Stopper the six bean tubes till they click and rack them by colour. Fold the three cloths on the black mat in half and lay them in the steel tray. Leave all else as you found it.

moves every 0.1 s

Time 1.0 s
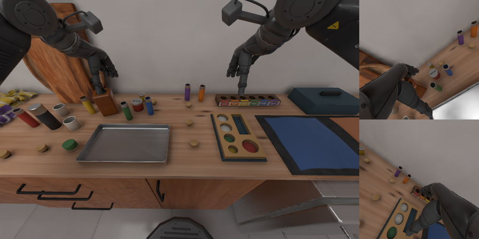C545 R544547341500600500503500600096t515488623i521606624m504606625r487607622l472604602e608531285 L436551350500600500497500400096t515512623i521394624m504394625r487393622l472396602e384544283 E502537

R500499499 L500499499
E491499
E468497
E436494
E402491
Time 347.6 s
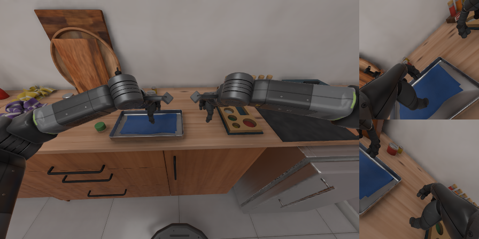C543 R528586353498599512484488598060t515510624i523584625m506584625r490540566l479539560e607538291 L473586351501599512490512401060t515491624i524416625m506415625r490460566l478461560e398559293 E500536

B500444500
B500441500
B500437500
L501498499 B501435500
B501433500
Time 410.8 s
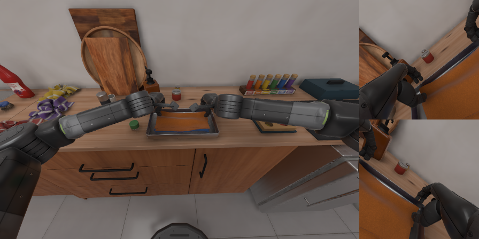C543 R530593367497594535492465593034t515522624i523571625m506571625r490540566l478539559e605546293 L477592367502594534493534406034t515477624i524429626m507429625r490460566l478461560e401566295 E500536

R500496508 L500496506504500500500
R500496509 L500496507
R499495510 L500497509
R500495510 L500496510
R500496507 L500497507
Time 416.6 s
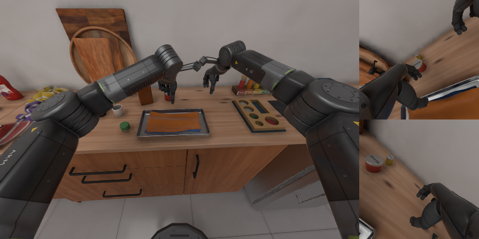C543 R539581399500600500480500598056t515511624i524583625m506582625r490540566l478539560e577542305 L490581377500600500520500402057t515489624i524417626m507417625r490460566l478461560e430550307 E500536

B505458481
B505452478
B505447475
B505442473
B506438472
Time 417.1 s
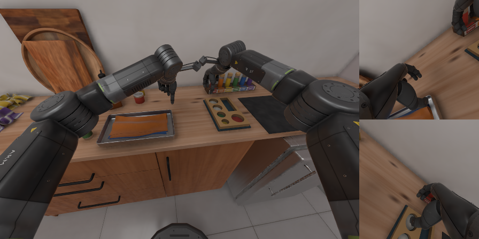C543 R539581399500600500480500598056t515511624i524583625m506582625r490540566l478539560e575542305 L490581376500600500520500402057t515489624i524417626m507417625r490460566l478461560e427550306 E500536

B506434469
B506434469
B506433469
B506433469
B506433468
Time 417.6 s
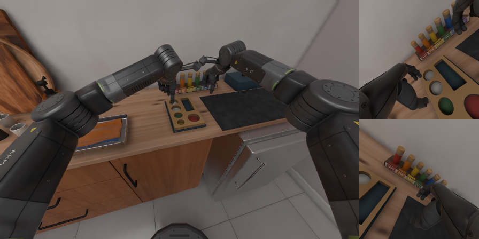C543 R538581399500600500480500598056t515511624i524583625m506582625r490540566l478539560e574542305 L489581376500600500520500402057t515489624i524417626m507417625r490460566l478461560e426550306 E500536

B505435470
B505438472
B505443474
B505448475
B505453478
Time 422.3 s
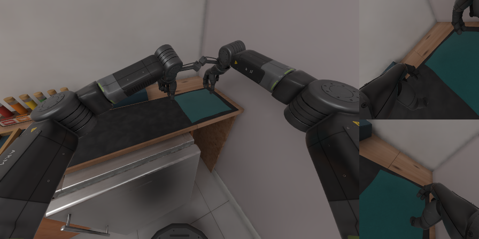C543 R538581399500600500480500598056t515511624i524583626m506582625r490540566l478539560e578542305 L489581376500600500520500402057t515489624i524417626m507417625r490460566l478461560e431550307 E500536

hold
hold
B503496500
B509484500
B517471500
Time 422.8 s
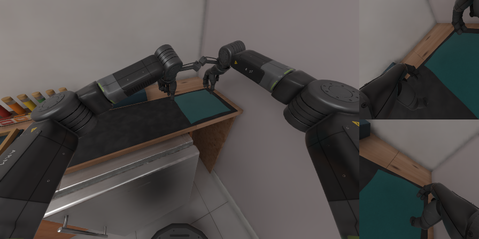C543 R539580400501600500480500598056t515511624i524583625m506582625r490540566l478539560e579542306 L490580377501600500520500402057t515489624i524417626m507417625r490460566l478461560e432550307 E500536

B521464500
B520466499
B514476499
hold
hold
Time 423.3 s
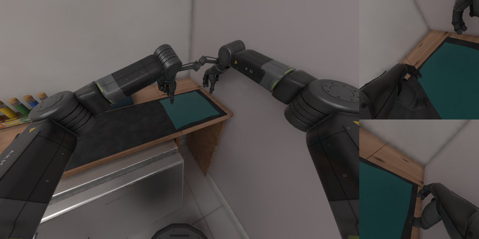C543 R537581398499600499480500598056t515511624i524583625m506582625r490540566l478539560e576541304 L488581376499600499520500402057t515489624i524417626m507417625r490460566l478461560e428550306 E500536

hold
hold
hold
hold
hold
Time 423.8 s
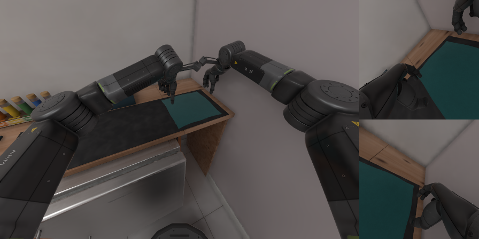C543 R538581399500600500480500598056t515511624i524583626m506582625r490540566l478539560e578542305 L489581376500600499520499402057t515489624i524417626m507417625r490460566l478461560e431550307 E500536

hold
hold
hold
hold
R499502500 L500502500
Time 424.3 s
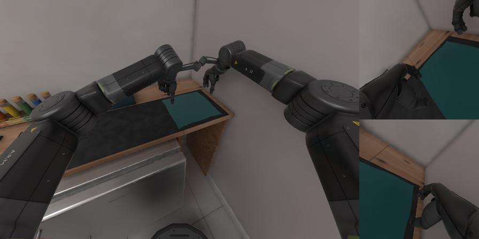C543 R539581399500600500480500598056t515511624i524583625m506582625r490540566l478539560e578542305 L489581377500600500520500402057t515489624i524417626m507417625r490460566l478461560e431550307 E500536

R498505501 L499505501
R498509502501499500500 L498509502501499500500
R498512503 L498512502
R498514503 L498515502
R498514503501500500500 L498515502501500500500
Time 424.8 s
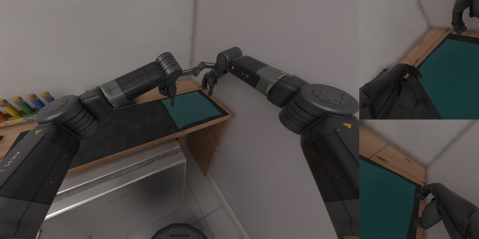C543 R538586401500600500479500598056t515511624i524583626m506582625r490540566l478539560e577544306 L489586378500600500521500402057t515489624i524417626m507417625r490460566l478461560e431553307 E500536

R498514502 L498514502
R498515500 L499514500
R499514499 L499514500
R499514499 L499514499
R500514499 L500514499
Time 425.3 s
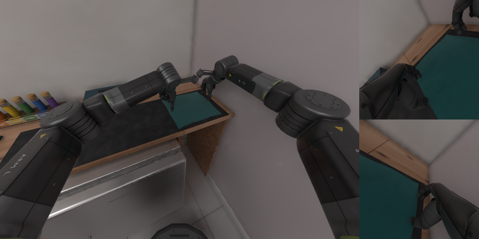C543 R537594402500600501479499598056t515511624i524583625m506582625r490540566l478539560e577548306 L488594379500600501521501402057t515489624i524417626m507417625r490460566l478461560e430557307 E500536

R499513498 L500513499
R500509498 L500509499
R500505499 L499506499500499500500
R500502499
hold
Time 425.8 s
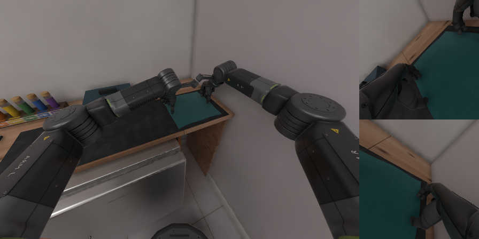C543 R537598402500600501479499598056t515511624i524583625m506582625r490540566l478539560e577550307 L488598379500600501521501402057t515489624i524417626m507417625r490460566l478461560e430560307 E500536

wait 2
R500501498 L500501498
R499502497 L499502498
R499503497 L498504498
R499502498 L498502499
R499502498 L499502499
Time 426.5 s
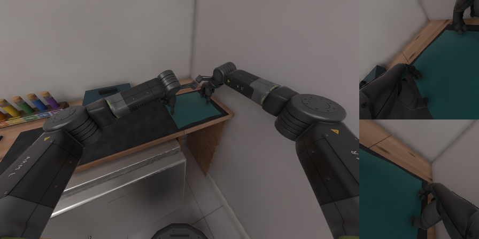C543 R537599402500600501479499598056t515511624i524583625m506582625r490540566l478539560e578551306 L488599378500600501521501402057t515489624i524417626m507417625r490460566l478461560e429561307 E500536

hold
hold
R499500499
hold
Rt501499500
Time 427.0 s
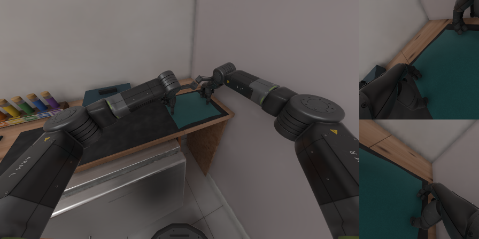C543 R537600402500600501479499598056t515511624i524583625m506582625r490540566l478539560e577551307 L488600379500600501521501402057t515489624i524417626m507417625r490460566l478461560e429561307 E500536

hold
Rm500501500
hold
Rt501505500i500495500m500495500 Lt500495500i500505500m500506500
Ri500490500m500495500 Lm500510500
Ri500495500m500495500 Li500505500m500505500
Rt500505500i500495500m500495500 L499500499t500496500i500505500m500505500
Rt500505500m500495500 Lt500496500i500505500
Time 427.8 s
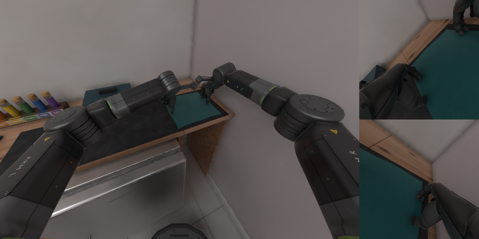C543 R537600402500600501479499598047t515514624i524575626m506576625r490540566l478539560e577551307 L488600379500600501521501402044t515485624i524425626m507426625r490460566l478461560e430561307 E500536

Lt500496500
Rt500505500 Lt500495500
Lt500496500i500502500m500502500l501500499
Rt501505500 Lt500492499i499504499m500504499r500500497l501500497
Ri500497500m500499500l501500499 Lt500492499i499505499m500504499
Rt501509499i500495499m500496499r500500497l501500497 Lt500492499m500503499r500500497l501500497
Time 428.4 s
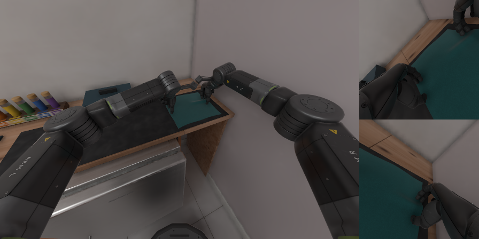C543 R537600402500600501479499598042t515516625i524573626m506573625r490540566l479539559e577551307 L488600379500600501521501402033t515479624i523431625m507431624r490460563l479461557e429561307 E500536

Lt500500501i500496501m500496501r500500502l500500502
Rt501508499i500496499m500496499r500500497l501500497 Lr500500502l500500502
Rt501506499i500497500r500500497l500500497 Lt500501500r500500502
Rt500504499m500499500r500500497 L500500499r500500501l500500501
Rt500502500m500500501r500501498l500501498
Rl500501500
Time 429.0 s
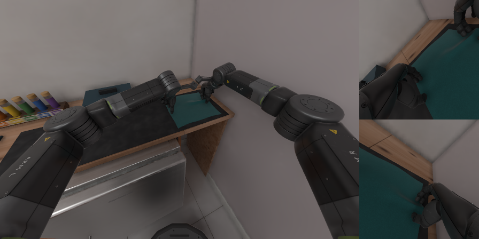C543 R537600402500600501479499598031t515522624i524567625m506568625r490540560l479540554e577551307 L488600379500600501521501402037t515479624i523427626m507427625r490460566l479461560e430561307 E500536

Rr500501500 Li501500500
R500499499m500499500r500501501l500500501 L499499499
Rt500502500l500500501 Li501500499
Rr500500501
Ri500499500l501500501 L500499499
hold
R499499499500500500500t500501500i500501500r500500501 Lt500506501i499495501m500496500
R499499500t500498500i500505500m500504500r500500502l500500502
Rt500495500i500509500m500509500r500499503 L500498498t500507500
R499499501499500500500t500494500i500509500m500509500r500499503 Lt500506500i500499500
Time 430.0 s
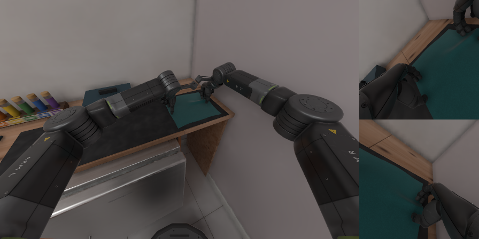C543 R537600402500600501479499598036t515521624i524571625m506571625r490540564l479540557e577551307 L488599378500600501521501402045t515483625i523423626m507423625r490460566l479461560e429561307 E500536

Rl500500502 L500498498
R499499500t500496501m500503501 L500498498t500500499
R499499500i500502501l500499501 L500497498t500497500
R499499500499500500500t500500501i500502501m500502501
R499499501t500501500 L500498498501500500500
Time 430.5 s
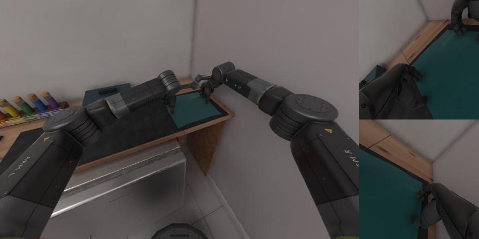C543 R536599403500600499479501598046t515515625i523576626m506577625r491540566l479539559e574551307 L488599378500600501521501402047t515485625i524422626m507423625r490460566l479461560e429561307 E500536

hold
R499500500i500502500m500502500 L500499498
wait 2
Ri501502500
Rm501502501
hold
R500498498 L500499498
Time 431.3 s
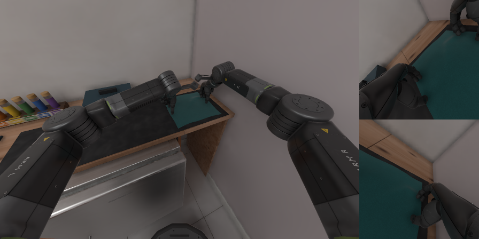C543 R536600403500600499479501598046t515516625i524577625m507577625r491540566l479539559e573552308 L489599378499600502521502402046t515484625i524422626m507423625r490460566l479461560e429561307 E500536

R500497498501499500500i500502500 L500499497
R500496497502499500500 L500499496
R500496497502500500500i500499500 L500498496
R501497495m499500500
R502498493m499499500
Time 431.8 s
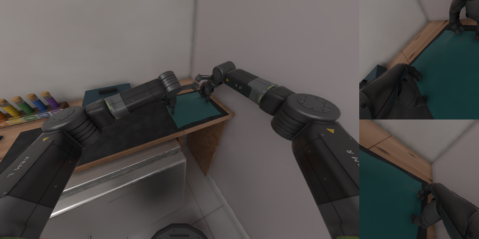C543 R537599402500600501479499598047t515516625i524578626m507579626r491540566l479539559e576551307 L489599376499600502521502402046t515484625i524422626m507423625r490460566l479461560e429561307 E500536

R502498491 L500499499
R502498491
R502499492 L500500499
R501500494 L500501499
R500502497501500500500 L500502499
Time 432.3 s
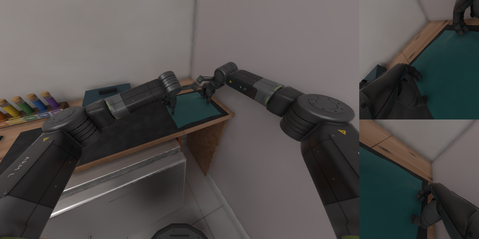C543 R538599399500600501479499598047t515516625i524578626m506578626r491540566l479539559e581550306 L489599377499600502521502402046t515484625i524422626m507423625r490460566l479461560e429561307 E500536

R500503498 L499502499
R500503499 L499501499
hold
R499501499
hold
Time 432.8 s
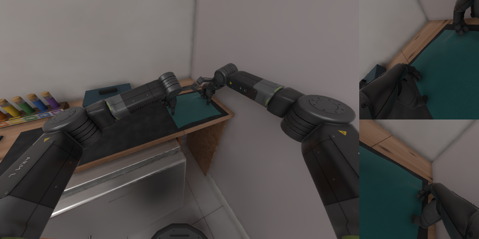C543 R538599400500600502479498598046t515517625i524578626m506578626r491540566l479539559e581551306 L489600377500600502521502402046t515484625i524422626m507423625r490460566l479461560e429561307 E500536

hold
Rt500505500i500495500m500494500 Lt500495500i500506500m500505500
hold
Ri500494500m500494499 Li500506500m500505500
Rt500506500i500494500m500494499 Lt500494500i500505500m500505500
hold
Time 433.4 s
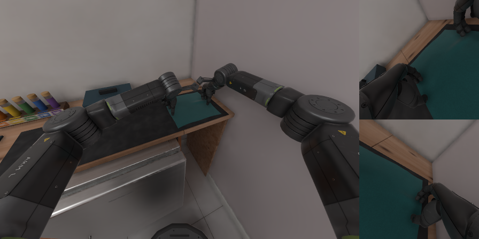C543 R538599400500600502479498598037t515518625i524569626m506570625r491540566l479539559e581551306 L489600377500600502521502402036t515482625i524431626m507430625r490460566l479461560e429562307 E500536

Rt500507499 Lt500493500
Ri499498500 Lt500494498i500503499m500502499
Rt501511498i499496499m500497499r499501498l500500498 Lt500489498i500505499m500504499r500500498l500500498
Rt501513498i499494499m500495499r500500497l501500497 Lt500494499i500499500m500499500r500500501l501500500
Rr500500497 Lr500500501
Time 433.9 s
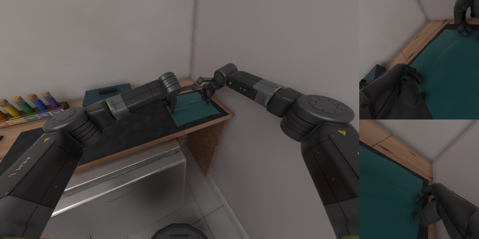C543 R538600400500600501479499598022t516527624i523563625m506565624r490540563l479539557e581551306 L489600377500600501521502402027t515475624i524434625m507433625r490460566l479461559e429562307 E500536

Rt500509498i500497499m500497499r500500497l501501497 Ll500500501
Rt500505499m500498500r500500497
Rt500501500m500500501r500500497l500500498 Lt500497500
R500499499500500500500t499494501i501507501m500506501r500500503l500499502 L499500499
Rm500506501
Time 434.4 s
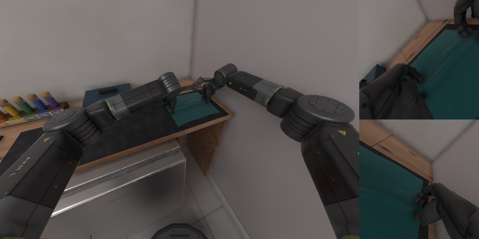C543 R538600400500600501479499598021t516529623i524565624m506566625r490540562l479539556e581551306 L489600377500600502521502402029t515475624i524432625m507431625r490460566l478461560e429562307 E500536

Rt499493502r500500503l500500503
Rt499494502i500502501r500500502l500500502
Rt499494502r500500502l500500502
Rt499494501l500500502 Lt500497500
hold
Rt499494500
hold
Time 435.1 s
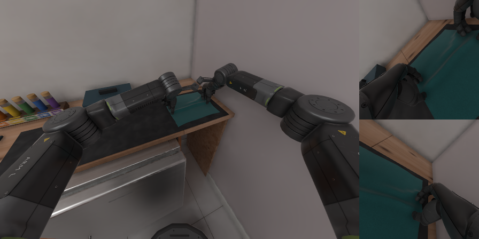C543 R538599400500600502479498598028t515525625i524568626m506568625r490540566l478539560e581551306 L489600377500600502521502402028t515475625i524432625m507431625r490460566l478461560e429561307 E500536

Lt500497499
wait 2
R500497499t500502500i500497500m500499500 L499497499t500495499i500501500m500501500
R500495499t501511498i499494499m500495499r500501498l500500498 L499495500t501488498i500505499m499505499r500500498l501500498
R499493499t502520495i499490497m500491497r500500497l501500497 L499493500t501481495i499509498m499509497r500500497
R499493499t502520494i499490497m500490497 L500493500t502481494i499510497m500509497r500500497l501500497
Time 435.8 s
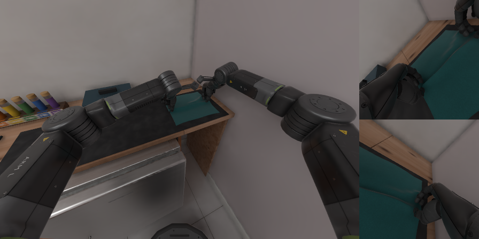C543 R538598399500600501479499598007t516539621i523560624m506561623r490540563l479539557e581550305 L489598377499600502521502402006t516460621i523439624m506438623r490460564l479461558e429561306 E500536

R498495501t499492502i501504501m500503501r500500502l500500502 L500495500t499509502i500497501m500497501r500500502l500500501
R498497503r500500502l500500502 L499497502i501493502r500500502
R497499504r500500502 L499498503r500500502
R498499503l500500501 L499499503l500500501
hold
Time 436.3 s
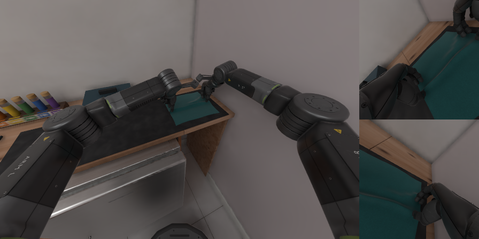C543 R537598401500600501479499598024t515527624i524566625m506566625r491540565l479539559e578550306 L489598378500600502521502402023t515472624i524434625m506434625r490460566l479461559e430560307 E500536

Lt500501500
hold
R500499499
R500501500 L499501500
R499503500 L499502500
R499503500 L499503500
R499502500 L499503500501500500500
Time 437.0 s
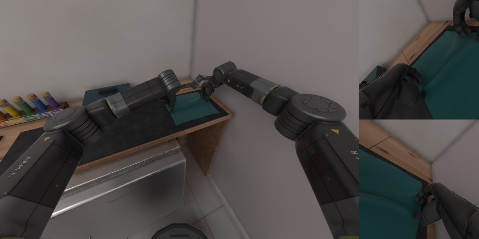C543 R537599402500600501479499598024t515527624i524566625m506566625r491540566l479539560e577551306 L489598378500600502521502402024t515472624i524434625m506434625r490460566l479461560e430561307 E500536

R499502500501500500500 L498503500
R499502500 L498502500
hold
R500500499
Rt500501500 L500500499
hold
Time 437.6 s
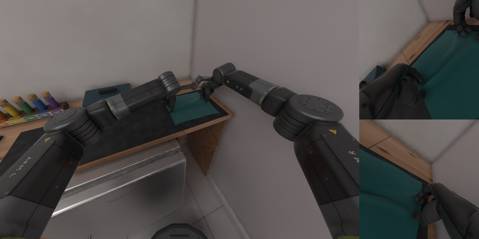C543 R537599403500600502479498598024t515527625i524566625m506566625r491540566l479539560e577552307 L488600379499600503521503402024t515472624i524434625m506434625r490460566l479461560e429562307 E500536

Lt500501501
hold
Rt500505500i500497500m500498501 Lt500498500i500503500m500502500
Rt500506500i500495500m500496501 Lt500495500i500505500m500504501
R500500500m500495500 L500500498499500500500
R499500501500500500500t501509498m500497499l500500499 Lt500498500i500501500m501500500
R499500502t501517495i499494498m500494497r499501498l501500498 Lt501492498i499504499m500503498r500500499l500500499
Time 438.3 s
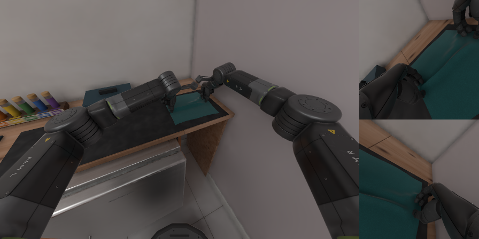C543 R537600403500600502479498598013t515533624i524561625m506561625r490540565l478539559e576552307 L488600379500600501521501402017t515469625i524438625m506437625r490460566l479461560e430562307 E500536

Rt500503499i499500500m500499500r500500501l501500500 L500500498t502485495i499507498m500507497r500500497l501500497
R499499501500500500500i500502501m500501501r500500501l500500501 L500499498499500500500t502479493i499510497m499510497
Rt499493502 L500498497r500500497l501499497
R499499500t500495502 Lt501492497m500503499r500500497
Ri500502500 Lt500496499i499503499m500501500r500500497l500500498
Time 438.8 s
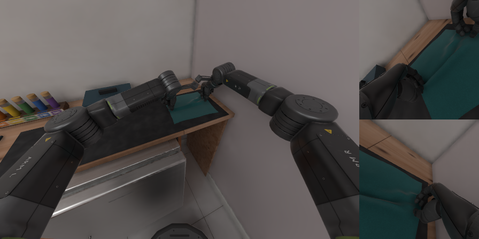C543 R536600404499600502479498598012t515533624i524560626m506561625r490540566l478539560e575552307 L489599378500600500521501402000t516457621i523443624m506444623r490460561l479460555e430561307 E500536

Lt500499500i499502500m500499501r500500497l500500498
Rt500498500 Lt500501501i500501500l500500498
R500500498 Lt499503501m501499501r500499498l500499498
Ri500499500 Lt499503501i500501500m501499501
Lt499504501r500498500l500499501
Lm500499500r500499502l500500502
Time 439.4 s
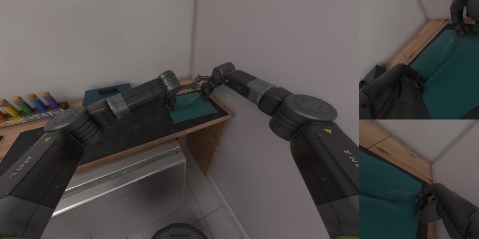C543 R536600404500600502479498598013t515533624i523561625m506561625r490540566l478539560e575552307 L489600378500600500521500402002t515460623i523444625m506443625r490459559l478459553e430561307 E500536

Lm500499500r500500503l500501503
Lt500502501i500499500
Rt501496501i500501500m501502500 Lr500501502l501501502
R500499499498500499500t501490500i500507500m501508500 Lr500500502
R500499499495500499500t501482500i500512500m500516500
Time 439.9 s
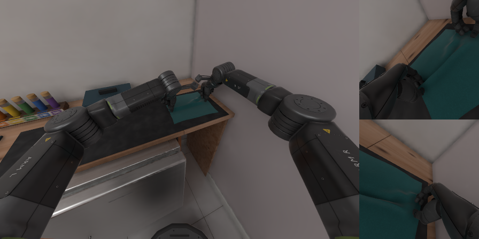C543 R537600404500600500479500598022t516528624i523565625m507566625r490540566l478539560e574552307 L489600378499600500521500402006t515463624i523443625m506442624r491459562l479461557e430561307 E500536

R499498499494500499500t500478500i500515500m500515500 Ll500500501
R499498499495500499500t500488500i500514500m499512500 L499499499r499500501
R499498498496500499500t499499500i500511500m500508500 Lt500501500m500499500
R499499497497500499500t500504500i500507500
Rt500504500i501505500
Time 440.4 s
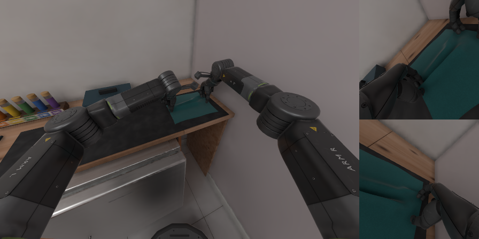C543 R537599403502600492479508597049t515516624i523579625m506581625r490540566l478539560e566551309 L489600378500600500521500402007t515464624i523443625m506441624r490459563l479461557e430561307 E500536

R500499497i501503500m500501501 Lr500500501
R500499495m500500501 Ll500500501
R501499491501500500500i501501501m500499501
R501500490502500500500i500497500m500497500
R502500490503500501500i500495500m500495500
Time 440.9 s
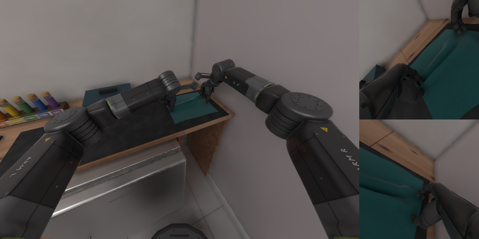C543 R537599401502600494479506598048t515517624i524580625m506581625r490540566l478539560e572551308 L488600378500600500521500402007t515464624i523443625m506441624r490459564l478461558e430561307 E500536

R501500493504500501500m500495500
R501500495504500501500m500496500
R500500497503500501500m500497500
R500500498503500501500
hold
